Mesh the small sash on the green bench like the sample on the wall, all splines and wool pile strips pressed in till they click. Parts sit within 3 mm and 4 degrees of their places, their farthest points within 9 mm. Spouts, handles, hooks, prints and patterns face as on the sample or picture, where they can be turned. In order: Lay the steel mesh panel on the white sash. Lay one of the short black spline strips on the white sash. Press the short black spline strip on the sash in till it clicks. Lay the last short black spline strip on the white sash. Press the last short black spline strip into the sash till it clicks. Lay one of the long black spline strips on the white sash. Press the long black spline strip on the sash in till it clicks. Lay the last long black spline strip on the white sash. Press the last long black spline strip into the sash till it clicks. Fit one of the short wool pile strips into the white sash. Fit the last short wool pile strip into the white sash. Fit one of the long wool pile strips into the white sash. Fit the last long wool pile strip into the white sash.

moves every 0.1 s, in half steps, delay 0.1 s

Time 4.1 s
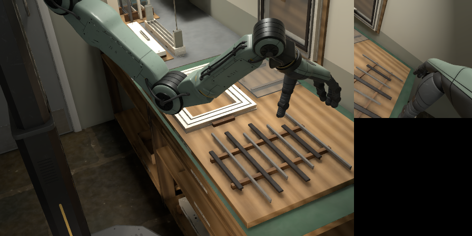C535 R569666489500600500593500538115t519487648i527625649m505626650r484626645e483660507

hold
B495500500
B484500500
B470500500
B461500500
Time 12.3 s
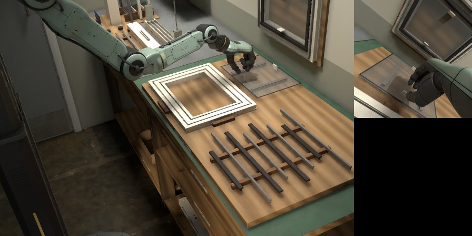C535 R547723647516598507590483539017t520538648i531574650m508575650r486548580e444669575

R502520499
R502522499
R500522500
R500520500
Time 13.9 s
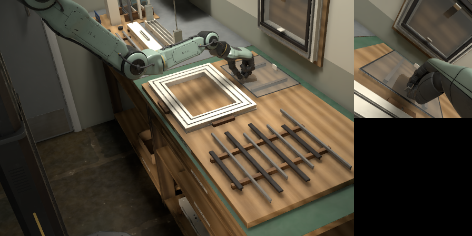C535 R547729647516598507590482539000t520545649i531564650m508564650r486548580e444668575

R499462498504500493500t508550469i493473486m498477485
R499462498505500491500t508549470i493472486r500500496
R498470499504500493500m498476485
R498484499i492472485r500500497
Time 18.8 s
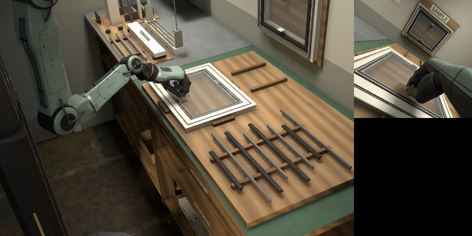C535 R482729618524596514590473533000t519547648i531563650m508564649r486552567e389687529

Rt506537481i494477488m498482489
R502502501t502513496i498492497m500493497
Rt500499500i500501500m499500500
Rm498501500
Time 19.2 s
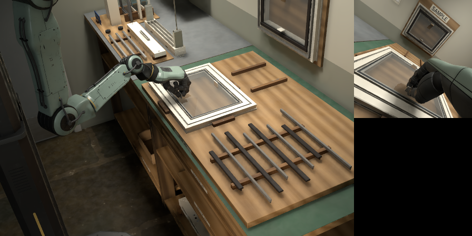C535 R482728618524596514590473533000t520547648i531563650m510564649r486552567e389687529

Ri500501500
R500502500t500500499m500501500
Rt500498500i500503500m500503500
R500498500498500501500i500503499r500500501
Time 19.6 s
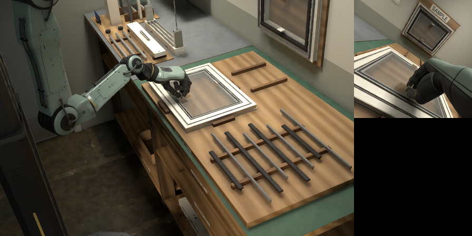C535 R482729619524596513590473534002t519545648i531565651m508566650r486552567e389687529

R502482499495500505500t500495500i500508499m500505499r500498503
R506466491493500511500t500492501i500509500m500508500r500497507
R514464462492500512500t500492500i500509500m500508500r500497508
R525470430494498509500t500495500r500498507
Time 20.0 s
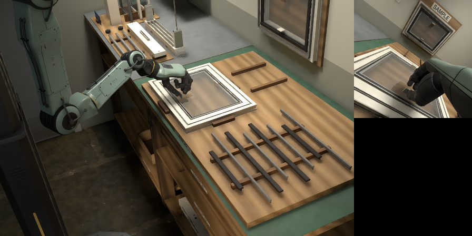C535 R482725617520597510591478534013t519540648i531572650m508572649r486550571e390688531

R531482409495498505500t500498500r500499505
R531494403r500500503
R531500403r500500502
R530502405498500499500
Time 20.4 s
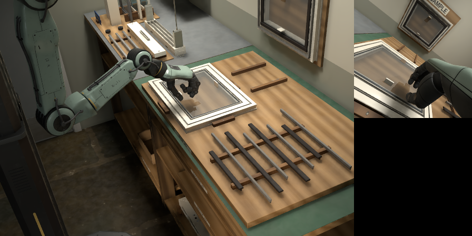C535 R488721599515599507592483536023t519535648i531577650m508577650r486548578e385687530

R531500409498500501500r500500501
R531500411
R531500409498500499500
R530502407498498499500
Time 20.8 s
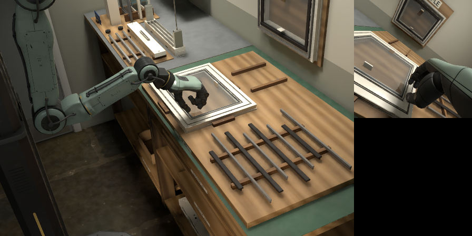C535 R495721579514599507592484537023t519535649i531577650m508577650r486548580e381687533

R530500405
R533500403498500501500
R533500403
R534500399496500501500
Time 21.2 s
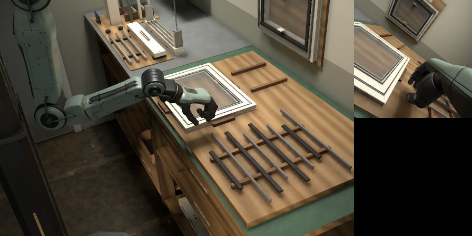C535 R502721557514599507591484538023t519535649i531577650m508577650r486548580e384687538

R534500397
R534500397498498501500
R534502397
R535504395498500501500
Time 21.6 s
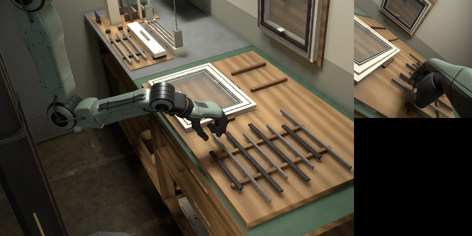C535 R509721535514599506591485539023t519535649i531577650m508577650r486548580e395688538

R534510399498500501500
R529524410498500501500
R525534424
R519530447
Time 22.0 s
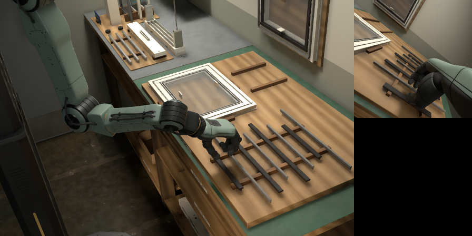C535 R516724513513599506591486540023t519535649i531577650m508577650r486548580e408687532

R511520468
R504510486
hold
hold
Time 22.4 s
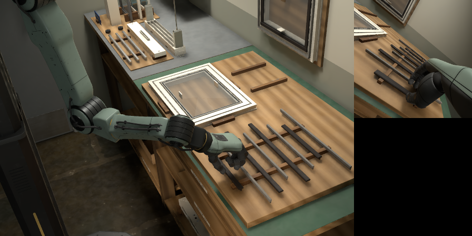C535 R519729504512599506591486540023t519535649i531577650m508577650r486548580e413686528

hold
R499510502
R499522502499498502500
R500524500
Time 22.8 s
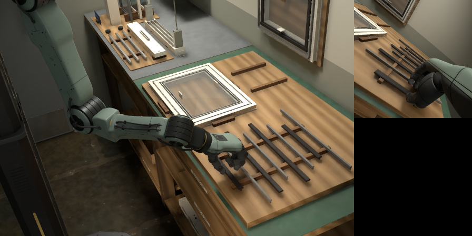C535 R519730504513599505591486539023t519535649i531577650m508577650r486548580e413686528

R500520500t500501500i500499500m500499500
R500514500t500505500i500496500m500495500
hold
Rt500504500i500495500m500495500
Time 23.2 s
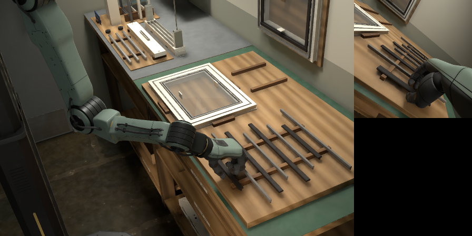C535 R519734505512599505591487540021t519536649i531576650m508576650r486548580e413686528

R500500500t500504500i500495500m500495500
Rt500499500i500495500m500495500
Rt500501500i499500500m500499500
Rt501507498i499499499m500498498r500500499
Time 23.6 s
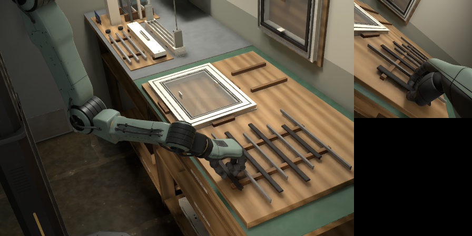C535 R519734505512599505591487540014t519538649i531571650m508570650r486548580e413686528

R500500500t501513497i499497499m500497498r500500496
R500492500t501514496i499495498m499495497
R500482500r500500496
R500470500t501513496i499493498m499493497r500500497
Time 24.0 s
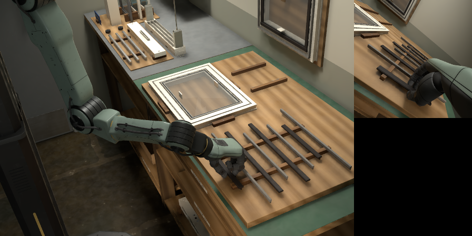C535 R519733505512599505591487540012t519540649i531571650m508571650r486548576e413686528

R500462500r500500497
R500464500r500501497
R500470500m500494498r500501497
R502484501
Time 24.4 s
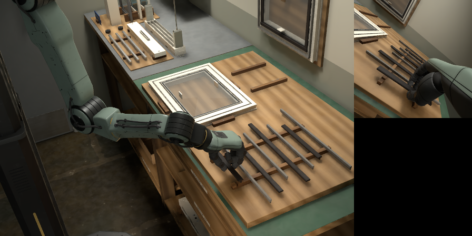C535 R519726505512599505591487540011t519540649i531571650m508571649r486549572e413686528

Ri499494498r500501497
R500500500
hold
R499496502r500501498
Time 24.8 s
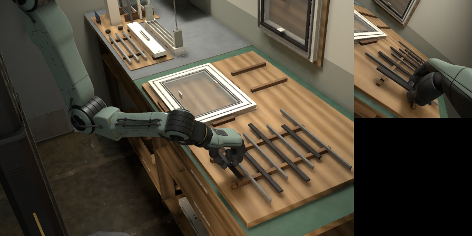C535 R519724505512599505591487540011t519540648i531571650m508571650r486550569e414686528

R500484506495500505500
R498472514491498510500
R495470542492488508500
R488478573494480507500
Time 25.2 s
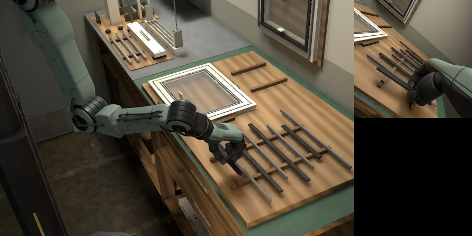C535 R519720507508600501590493542011t519540648i531571650m508571650r486551567e415686528

R483490593497474503500
R480496602498472501500
R480500604500472500500
R480500604502470501500
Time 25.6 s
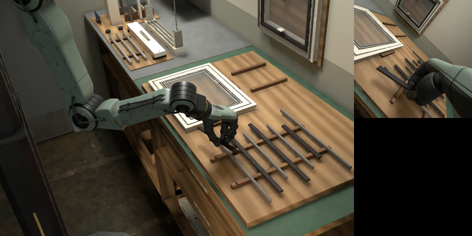C535 R515718528505600498580497559011t519540648i531571650m508571650r486551567e413686532

R480502604502470501500
R480500604502470501500
R480500604500470500500
R482500605500470500500
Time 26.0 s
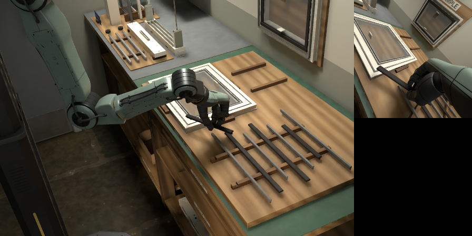C535 R510718551505600499565497576011t519540648i531571650m508571650r486551567e410687536

R482500605502470501500
R482500605502472501500
R482500605502472501500
R480500604502470501500
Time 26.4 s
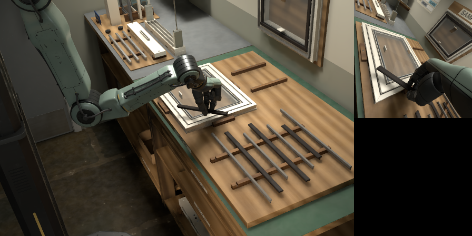C535 R506718574505600499547498588011t519541648i531571650m508571650r486551567e411687539

R480500604502470501500
R481500607502470501500
R482498605502470501500
R482500605502472501500
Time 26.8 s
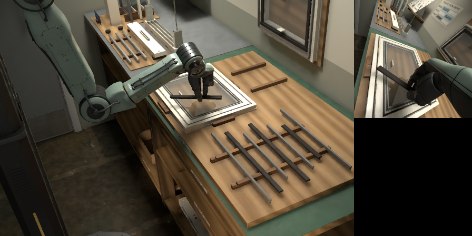C535 R501718597505600500525499597011t519541648i531571650m508571650r486551567e416686543

R481500607502472501500
R481498607502470501500
R482498605502470501500
R482500605502472501500
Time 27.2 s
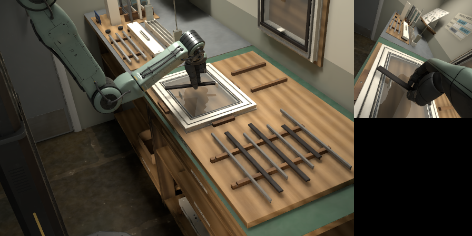C535 R497718621505600501503499600011t519541648i531571650m508571650r486551567e423683551

R482500605502472501500
R482500605502470501500
R482504605500470500500
R482512603500472500500
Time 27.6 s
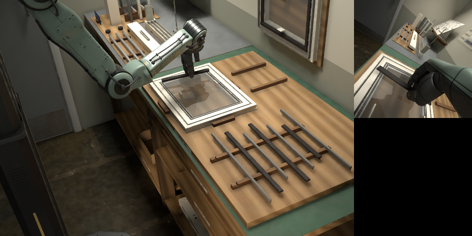C535 R493719644504600501480500598011t519541648i531571650m508571650r486551567e432678563

R485524591502474499500
R488532573502478499500
R492528552502484501500
R495518532502490501500
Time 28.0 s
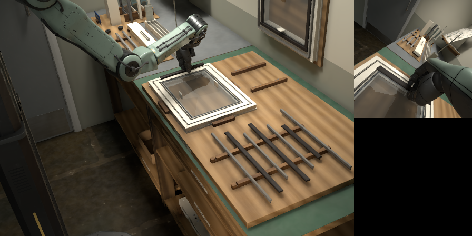C535 R489724662504600501463501593011t519541648i531571650m508571650r486551567e439670576

R500510515
hold
R500498500
hold
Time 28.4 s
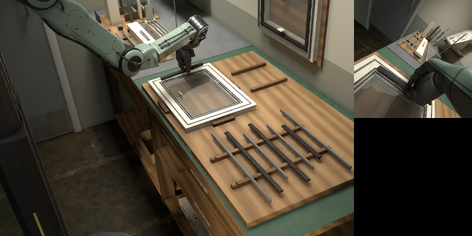C535 R489726665504600502460500592011t519541648i531571650m508571650r486551567e441668580

R500500500
R502508501502504501500
R502512501502506501500
R500510500
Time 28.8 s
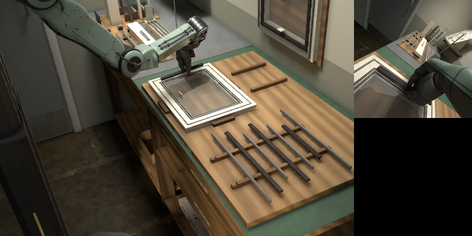C535 R489727665504600502462499592011t519541648i531571650m508571650r486551567e440668579

R498506499501502498500
R498504499501498498500
R498502499501496498500
R500500500501494498500
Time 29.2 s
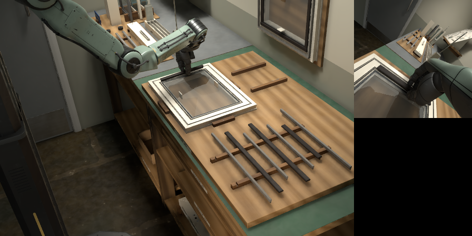C535 R489729665505600503462499592011t519541648i531571650m508571650r486551567e440669579

R501502498500494500500
R502502501500494500500
R500502500
hold
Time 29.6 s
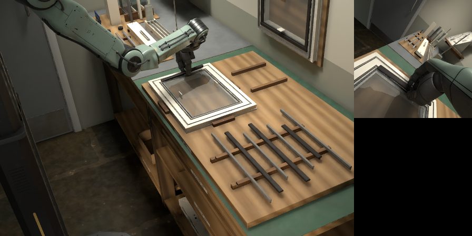C535 R489729665505600503458499591011t519540648i531571650m508571650r486551567e441668579

R500502500500504500500
R500502500500506500500
hold
hold
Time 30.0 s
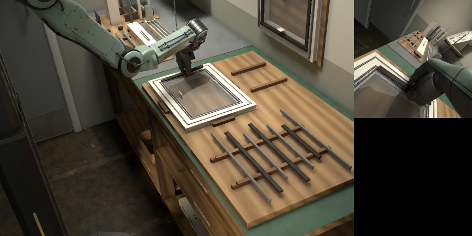C535 R489729665505600503460499592011t519540648i531571650m508571650r486551567e440668579

Rt500509497i499495498m500495498r500501500
Rt500503499i500498499m500498499r500501500
Rt501500500i500501500m500501500r500499500
Rt501500500r500499500
Rt500499500i500501500m500501500
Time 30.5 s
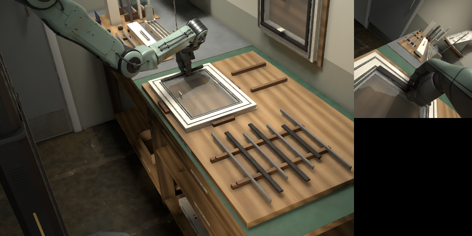C535 R489729665505600503460499592013t519539649i531571650m508571650r486552567e440669579

Ri500501500m500501500
Rt500498500i500503500m500503500
Rt500498500
Rt500499500r500499504
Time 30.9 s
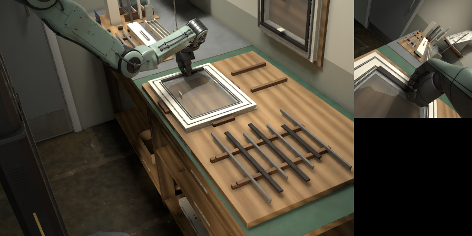C535 R489729665505600503460499592018t519537649i531574650m508574650r486551567e440669579

Ri500501500m500501500r500499506
R501498498r500497508
R499490498499500502500r500499507
R497484495499500504500r500499506
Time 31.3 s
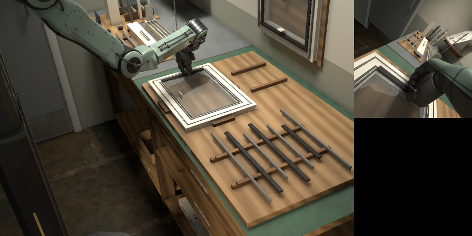C535 R489729665505600503460499592020t519537649i531575650m508575650r486548574e440669579

R496486493496500505500
R494492492496500507500t500502500i500498500m500498500r500500502
R497498495496500505500t500505500i500495500m500495500
R499502498t500505500m500495500
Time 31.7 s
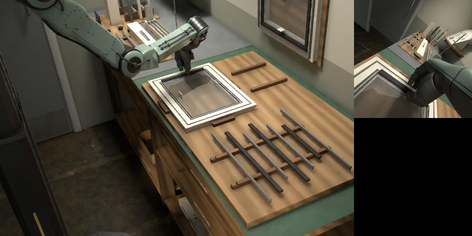C535 R487727664501600501460499592018t519537649i531574650m508575650r486548579e441668579

Rt500505500i500495500m500495500
Rt500505500i500495500m500495500
Rt500505500i500495500m500495500
Rt500505500i500495500m500494500
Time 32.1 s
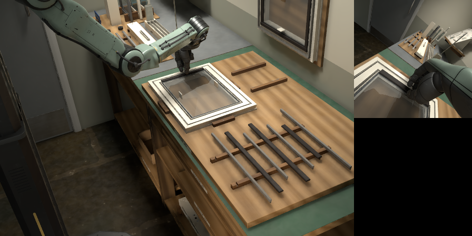C535 R487727664500600500460500592005t519544649i531568650m508568650r486548579e441668579

Rt500505500i500495500m500495500
R500506500t500501500i500499500m500499500
R500512500t500505499i499497499m500497499r500500499
R500514500t501509497i499495498m499495498r500500497
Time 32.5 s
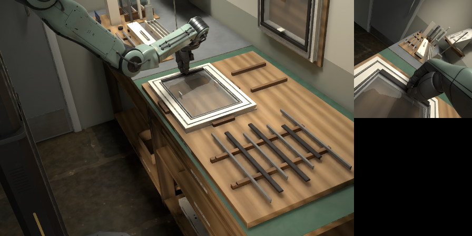C535 R487728664500600500460500592000t520548649i531563650m508563650r486548579e441668579

R501514498t501513496i498493498m499493497r500500496
R501518498t501509497i499496499m499496498
R501522496t500502499i500499500m500499499r500500497
R501528496r500500497
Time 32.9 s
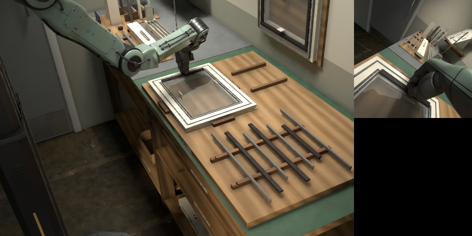C535 R487728664500600501460499592000t519550648i530561649m508561649r486548575e441667580

R501532496r500501497
Rm500499500
hold
Rt501508498i499498500m500497499r500501500
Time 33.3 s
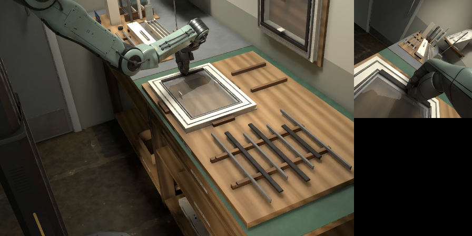C535 R487729664500600502460498592000t519549648i530560649m508561649r486549572e442667580

Rt502513496i499496499m500495498r500501499
Rr500501498
Rt502517493i498495497m499493496
R502520492t504529487i497489494m498488493
R502510492t508548471i494478488m497478486
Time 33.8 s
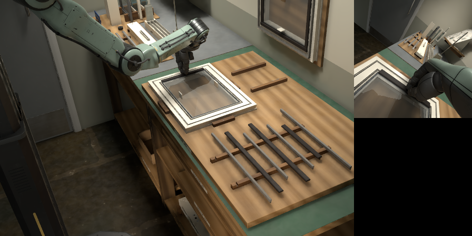C535 R487728664500600502460498592000t519550648i530559649m508560649r486550570e442667580

R502500494t508546472r500501497
R502488494500500500500t506538476i494479490m500483489
R504474493506500502500t503524485i497487493m499493494r500499500
R508466486512504503500t499498497i500505500m499509501r500498507
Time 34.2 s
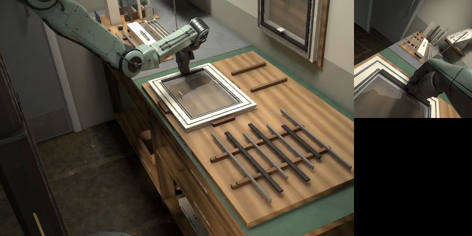C535 R487728664500600501460499592000t520557646i531562650m507557647r486551568e441668579

R525472463511512505500t498478502i502517502m499521504r500499509
R544480437507520504500t498475503i502517502m501521504r500500508
R558490423504526501500t498479504i500512501r500499506
R562498417502528501500i499503499m501504500
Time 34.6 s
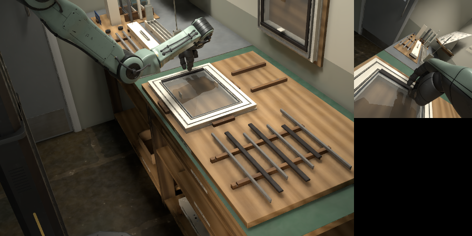C535 R493721656498600508469491595014t519542647i533575651m506574650r486550576e441671572

R562500415500528500500t500498501i498500499m501500500
R562500415500528500500t501500500
R562502417500530500500t501501500m501499500
R562502417501530498500
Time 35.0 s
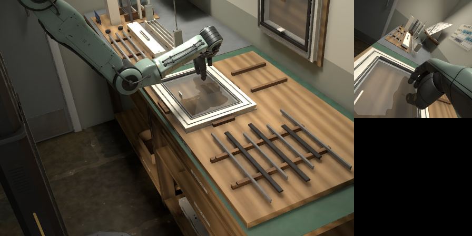C535 R507721637499599510490490599026t518533648i532578650m507578650r486548580e440675562

R561502415499528498500i499499500
R563500416498528499500t501501501m501500500
R562500417500528500500
R562500417500528500500
